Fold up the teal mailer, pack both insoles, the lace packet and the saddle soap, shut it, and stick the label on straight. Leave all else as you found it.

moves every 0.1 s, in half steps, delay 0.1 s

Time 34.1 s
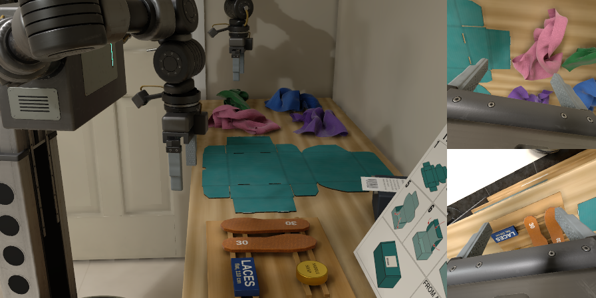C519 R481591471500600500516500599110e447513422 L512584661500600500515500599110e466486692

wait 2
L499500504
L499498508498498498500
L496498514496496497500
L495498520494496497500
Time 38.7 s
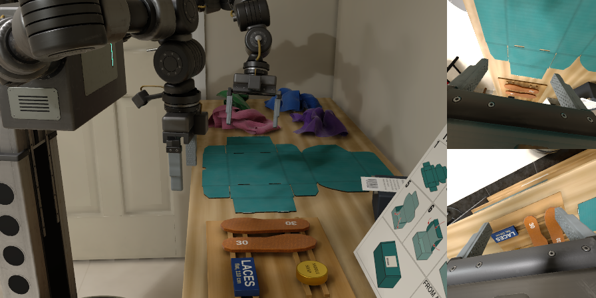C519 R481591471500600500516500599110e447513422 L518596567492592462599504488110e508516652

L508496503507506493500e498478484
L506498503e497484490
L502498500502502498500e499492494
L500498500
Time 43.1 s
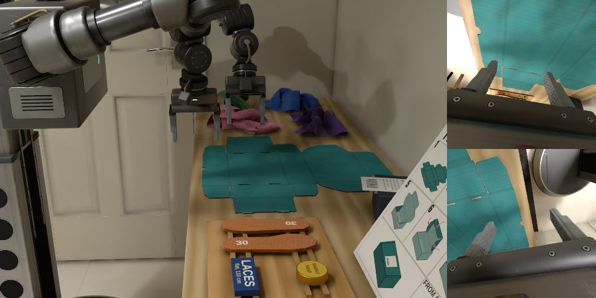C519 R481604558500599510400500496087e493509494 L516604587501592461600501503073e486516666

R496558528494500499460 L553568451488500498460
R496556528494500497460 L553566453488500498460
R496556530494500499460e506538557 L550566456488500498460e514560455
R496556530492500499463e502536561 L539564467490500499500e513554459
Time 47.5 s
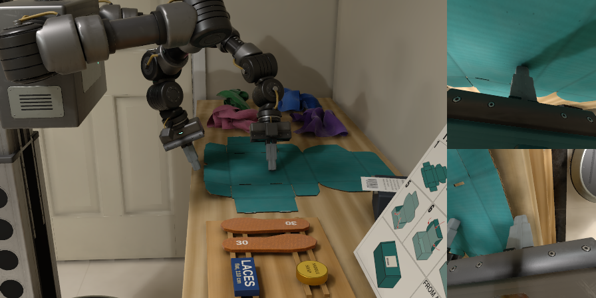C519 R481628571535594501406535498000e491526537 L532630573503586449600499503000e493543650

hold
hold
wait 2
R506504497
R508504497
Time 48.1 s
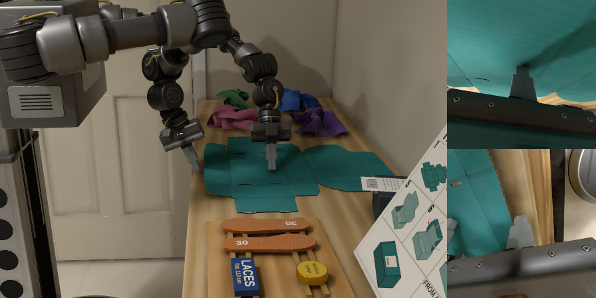C519 R481628571535594501406535497000e491527537 L532630573503586449600499503000e493543650

hold
hold
hold
R506512499499500494500
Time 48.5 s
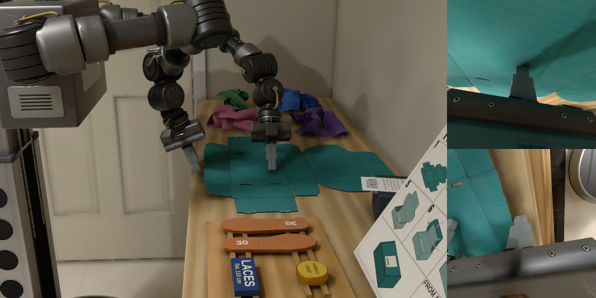C519 R481629571535594501406535497000e492527536 L532630573503586449600499503000e493543650

R508518497500500488500
R514516500501500490500
R522510499
R522506499
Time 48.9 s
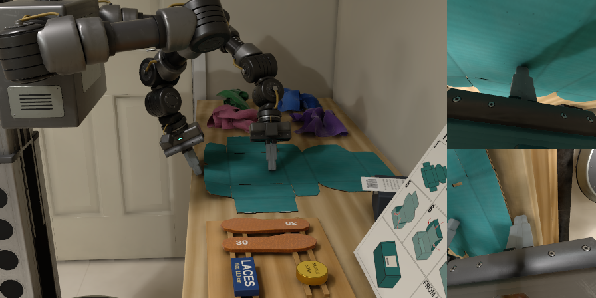C519 R482631571540592501409540497000e490529540 L532630573503586449600499503000e493543650

R518504498500500500500
R518498500500500498500
R518492500501500496500
R520482501
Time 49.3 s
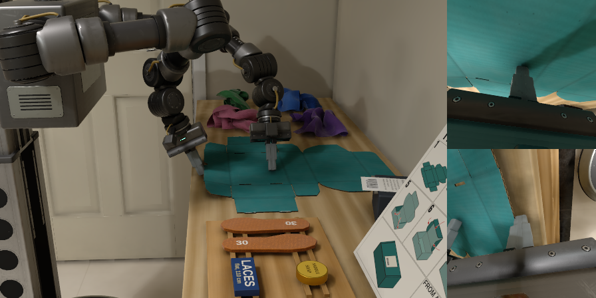C519 R485631571541591501409541497000e491529538 L532630573503586449600498503000e493543650

R520474501
R524472499500500498500
R528474500
R536472501e500468482
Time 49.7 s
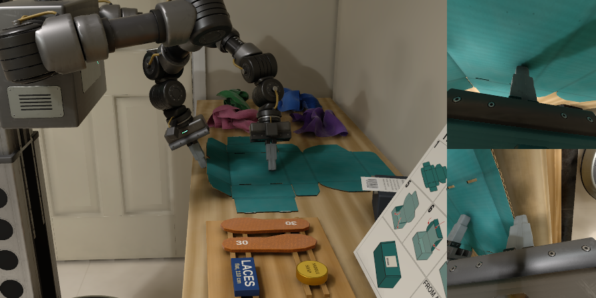C519 R487625571542591501409542497000e491525537 L532630573503586449600498503000e493543650

R544472500
R552478501
R556488501
R560498502
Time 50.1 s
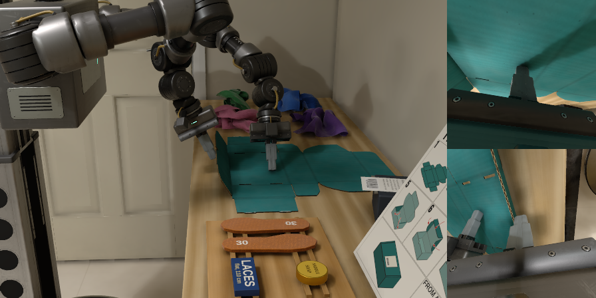C519 R494620571542591501409542497000e492519532 L532630573503586449600498503000e493543650

R561506500
R559512500
R553516499
R546520500500500498500
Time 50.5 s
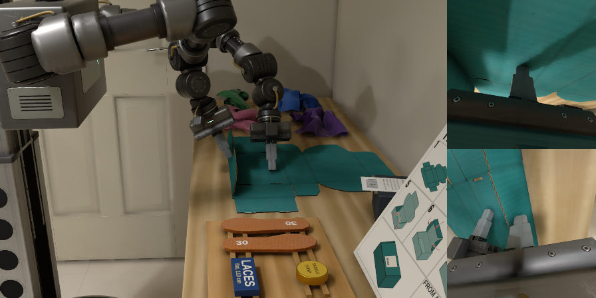C519 R504620572542591501409542497000e494520527 L532630573503586449600499503000e493543650

R540524499501500496500
R530524500499500496500e501514506
R522520499499500496500e499508510
R514514498
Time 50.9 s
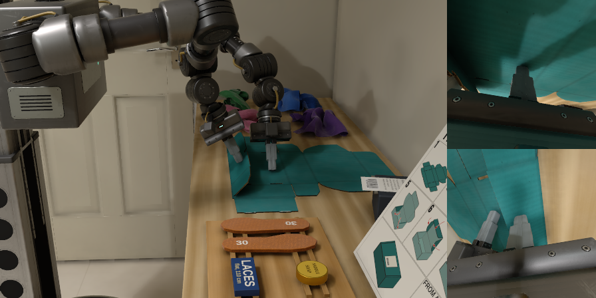C519 R511623572545589501411545497000e494523525 L532630573503586449600499503000e493543650

R510510499
hold
hold
R488492498501500508500
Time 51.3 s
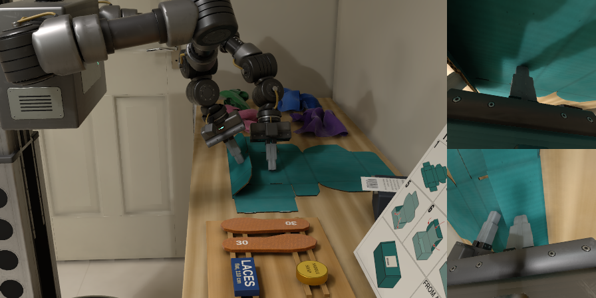C519 R511624572546589501411546497000e494523526 L532630573503586449600498503000e493543650

R466478497500500516500
R444472495499500522500
R437470490499500524500
R451456471498494528500
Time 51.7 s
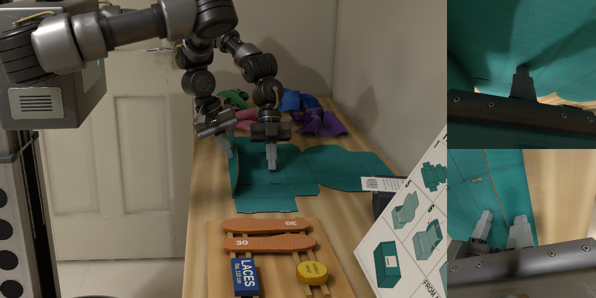C519 R502619571536593501407536497000e494520524 L532630573503586449600499503000e493543650

R478444451496484528510
R517456434495468524500e501458401
R550480428494452517518e502478397
R570496431496444512500e499492403
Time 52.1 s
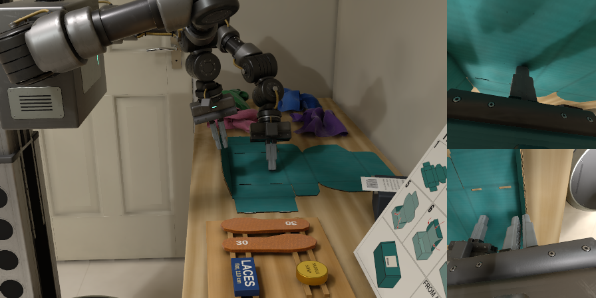C519 R500609560519598502404519480013e494511510 L532630573503586449600499503000e493543650

R574502431497442510508
R576502431495440509500
R577504436495440509508
R586512447497436508500
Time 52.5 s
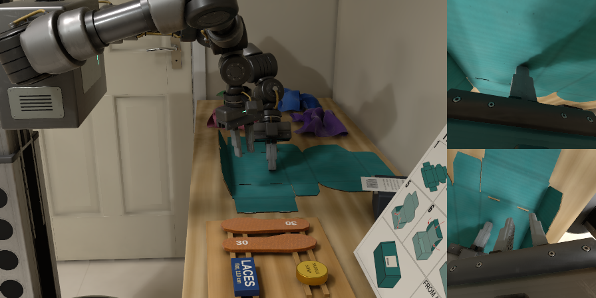C519 R514609546511599505420512442033e494511492 L532630573503586449600499503000e493543650

R592522462497434506506
R596532479498434502500
R596538491498434500506
R595540497500434500500e517552553
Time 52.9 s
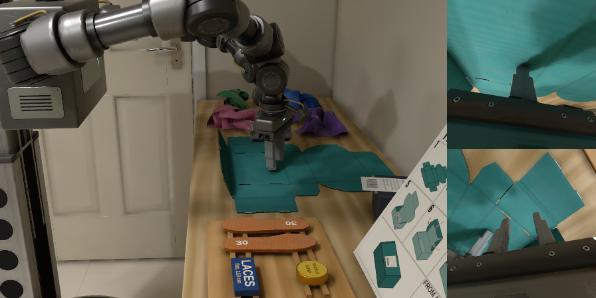C519 R531612539505600507449508414040e494514491 L532630573503586449600499503000e493543650

R593542498500436502504e518572565
R581550499500444502500e515582569
R564556503500456500500e506580573
R538556505500476500500e505568555
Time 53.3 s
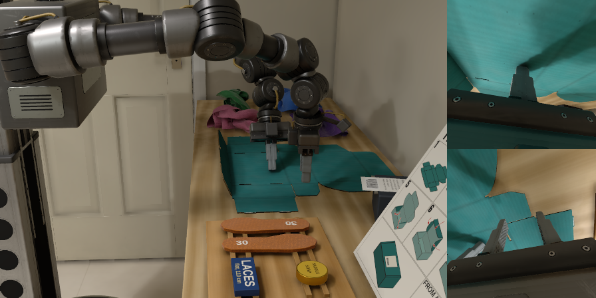C519 R550622538500600508496508400050e498527504 L532630573503586449600499503000e493543650

R515552506e500552532
R503534504498498498500
R504516503
R504506501500500500500
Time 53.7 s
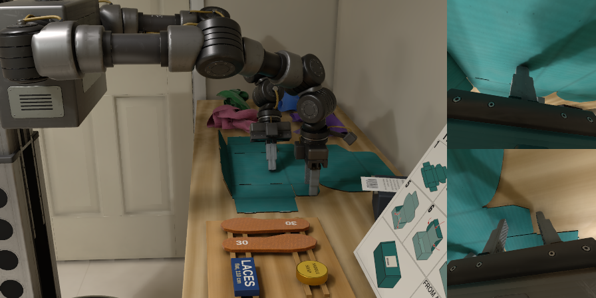C519 R553629539500600508503508400050e498538512 L532630573503586449600499503000e493543650

hold
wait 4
R504506501
hold
hold
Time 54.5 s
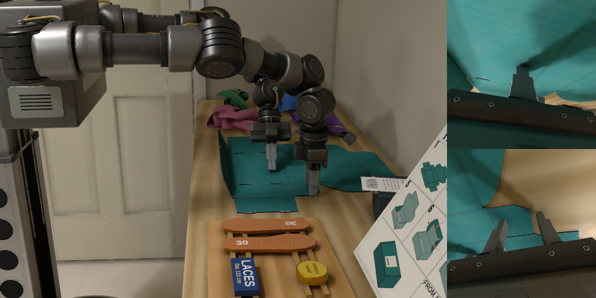C519 R553630539500600508503508400050e498538512 L532630573503586449600499503000e493543650

hold
R506510501
R506516503
R504516503
R504514503
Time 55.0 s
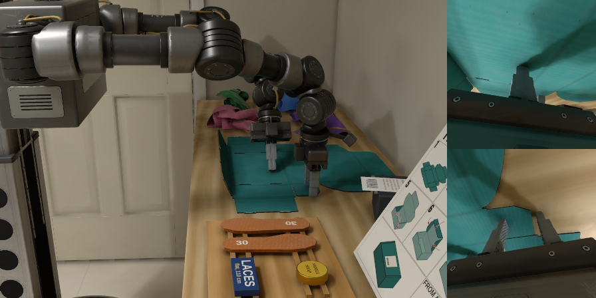C519 R553631540500600508503508400050e498539513 L532630573503586449600499503000e493543650

R505510509
R504506517502500500500
R504500515510500501500
R503494508518500502500
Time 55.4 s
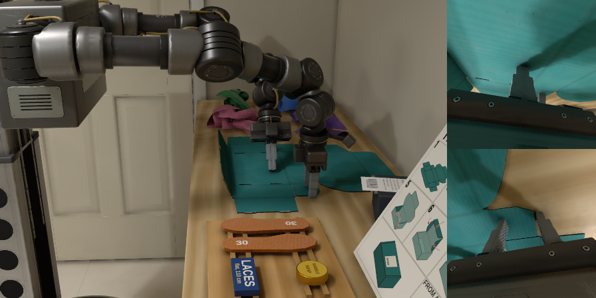C519 R553632541500600508503508400050e498541514 L532630573503586449600499503000e493543650

R503484506526500501500
R503474506532498500500
R503466510534498501500
R504462517532500502500
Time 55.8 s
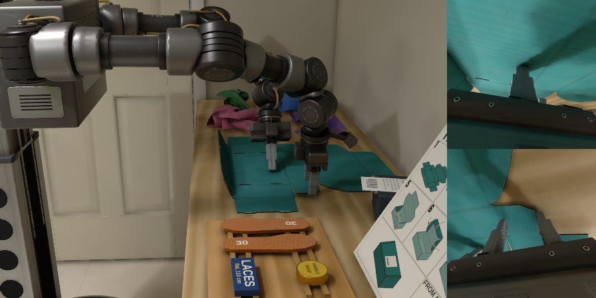C519 R553628541500597523503523403051e498538502 L532630573503586449600499503000e493543650

R503460523524500503500
R503466525516500502500
R503486506506498501500
R504510484498498500500
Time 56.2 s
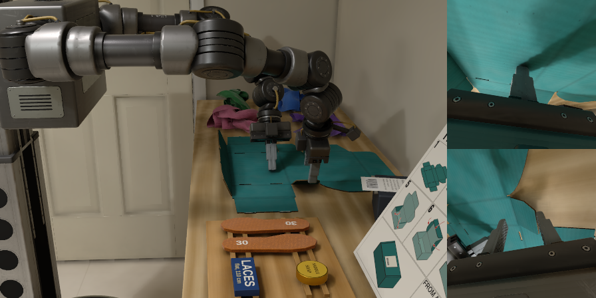C519 R553620544499592538502538408051e498536493 L532630573503586449600499503000e493543650

R505532474492500501500
R505540478492502501500
R506530489
R505512495498500500500
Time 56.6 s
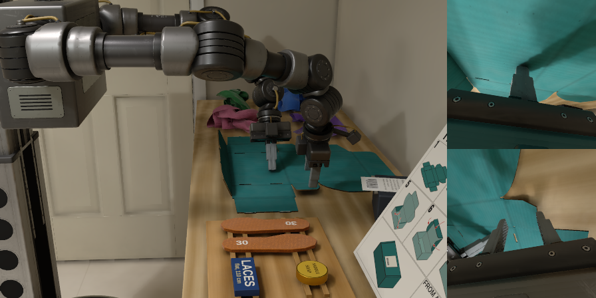C519 R553623541499594535503535407050e498537494 L532630573503586449600499503000e492543650

R504504499
hold
R504506499
R504516497508500501500
